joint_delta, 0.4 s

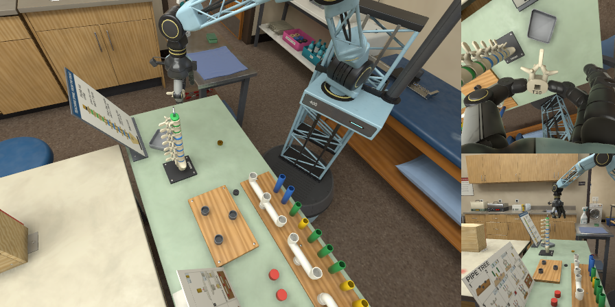R joints 13 39 -44 92 30 60 77, 583 -479 321, 0 -1 -100, -79 -61 0, 33, tips 0 -30 157, 30 95 176, 0 26 160, -30 98 175. Torso joints 503. Base. Camera 1106 129 934, -53 -34 -78, -62 78 8

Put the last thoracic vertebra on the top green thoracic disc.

R487465535411437590392486t500503499m500494497r500497502 B500500500
